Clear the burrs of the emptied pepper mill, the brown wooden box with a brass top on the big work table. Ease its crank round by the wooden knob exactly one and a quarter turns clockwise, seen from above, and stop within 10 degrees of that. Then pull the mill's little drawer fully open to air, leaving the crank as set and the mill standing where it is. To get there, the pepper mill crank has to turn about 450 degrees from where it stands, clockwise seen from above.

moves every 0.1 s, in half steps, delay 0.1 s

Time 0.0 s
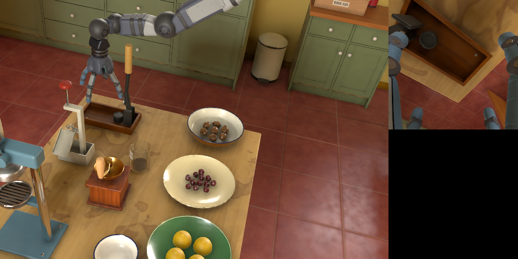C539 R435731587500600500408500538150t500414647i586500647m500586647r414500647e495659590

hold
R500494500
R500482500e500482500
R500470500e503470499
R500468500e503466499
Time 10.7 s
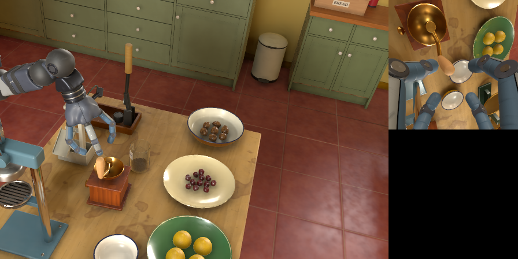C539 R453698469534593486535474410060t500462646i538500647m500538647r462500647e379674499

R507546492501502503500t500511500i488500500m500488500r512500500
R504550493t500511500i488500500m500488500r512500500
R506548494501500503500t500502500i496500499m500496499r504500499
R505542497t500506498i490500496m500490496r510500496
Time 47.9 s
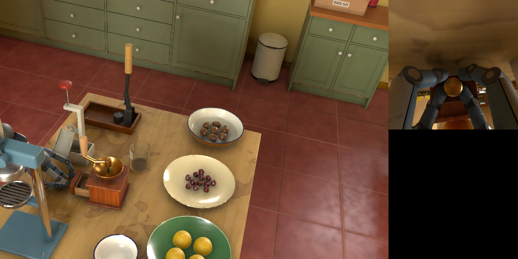C539 R422759491572570498558441556025t500479646i521500647m499521647r479500647e336679526

R489490501t500492500i508500500m501505498r493501499
R485486499t500490500i511500500m501511498r488501499
R480478498t500489500i512500500m500515499r486500500
R473470499t500491500i510500500m499513501
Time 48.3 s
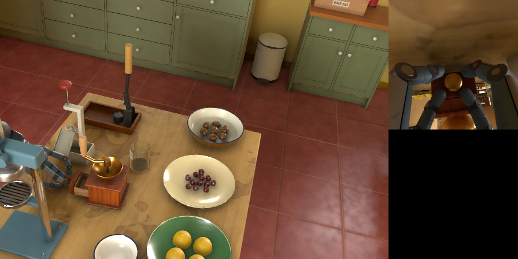C539 R419757491572570498558441556041t500470647i529500647m501527645r471501646e336679528

R466458495i506500500m499508502r494499501
R462450494
R467452491
R475460492
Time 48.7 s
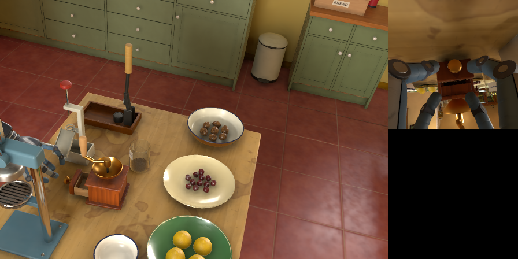C539 R412747490572570498559442556058t500463647i537500647m500537646r463500647e342677538

R485478493
hold
R500500500
hold
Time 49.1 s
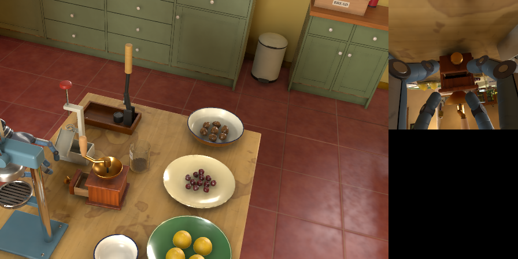C539 R409743489572570498558442556058t500463647i537500647m500537646r462500647e349677539

hold
hold
hold
hold
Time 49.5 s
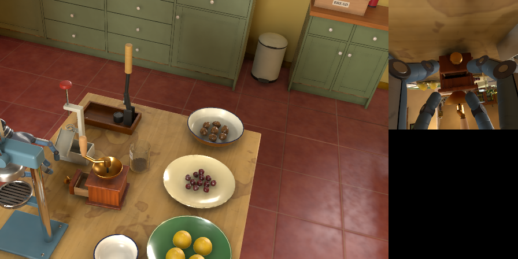C539 R409743489572570498558441556059t500463647i537500647m500537646r462500647e349677539

hold
hold
hold
hold
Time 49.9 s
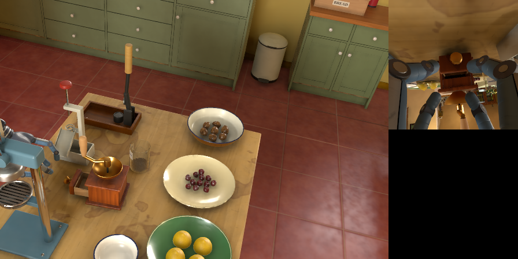C539 R409743489572570498558441556059t500463647i537500647m500537646r462500647e349677539

done
